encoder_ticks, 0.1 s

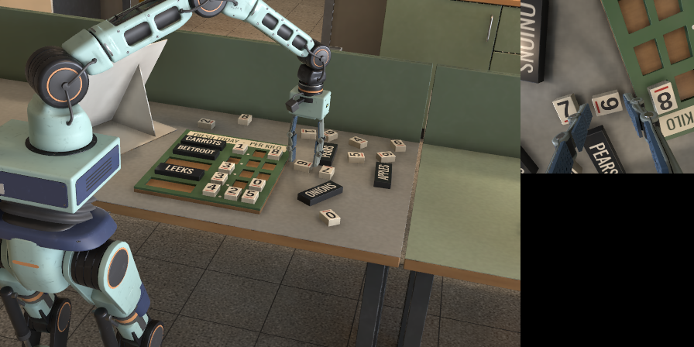R joints 44 60 -2 64 2 56 -40, 483 -452 41, 1 0 -100, 11 99 0, 55. Torso joints 384. Base. Camera -1235 -748 850, 87 21 -45, 26 -96 6
2550,2731,2028,2776,2072,2681,1594,55,384,0,0,2048

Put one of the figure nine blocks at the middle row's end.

2551,2743,2029,2775,2072,2670,1594,55,384,0,0,2048
